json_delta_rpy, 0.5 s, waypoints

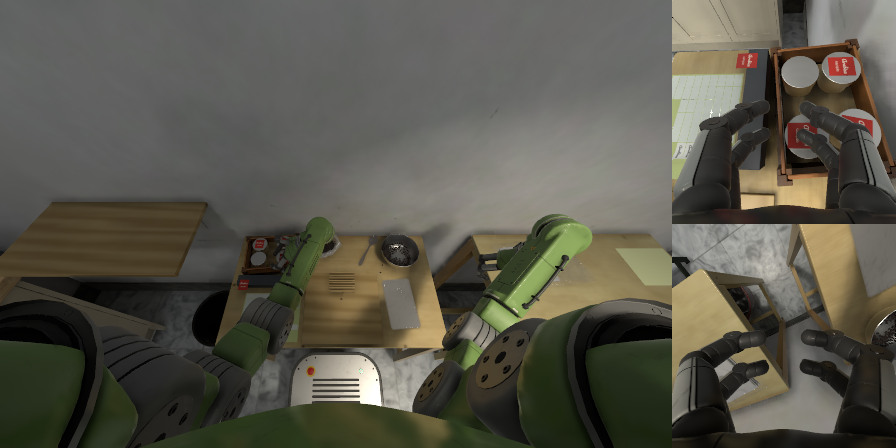R 367 -494 189, 0 0 -100, 43 90 0, 34, tips 18 -25 131, 18 25 131, -18 25 130, -18 -25 130. L 477 214 85, -5 67 -74, 100 -1 -7, 32, tips 18 24 146, 18 -24 147, -18 -24 146, -18 24 146. Base. Head 0 55. Camera 104 -2 859, 57 0 -82, 0 -100 0

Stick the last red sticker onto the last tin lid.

{"right": {"position": {"x": 0.3, "y": 0.1, "z": 0.0}, "rotation": {"roll": -0.3, "pitch": 0.0, "yaw": -0.1}, "index": {"index_x": 0.0, "index_y": 0.2, "index_z": 0.1}, "middle": {"middle_x": 0.0, "middle_y": 0.2, "middle_z": 0.1}, "ring": {"ring_x": 0.0, "ring_y": -0.2, "ring_z": 0.1}}, "left": {"position": {"x": -29.9, "y": 30.1, "z": 40.0}, "rotation": {"roll": 3.1, "pitch": -7.7, "yaw": 0.7}, "grip": 0.16, "thumb": {"thumb_x": 0.0, "thumb_y": -2.6, "thumb_z": -0.2}, "index": {"index_x": 0.0, "index_y": 2.7, "index_z": -0.2}, "middle": {"middle_x": 0.0, "middle_y": 2.5, "middle_z": -0.2}, "ring": {"ring_x": 0.0, "ring_y": -1.7, "ring_z": 1.0}}, "base": {"forward": 0.3, "left": -0.6, "turn_left": 0.0}}
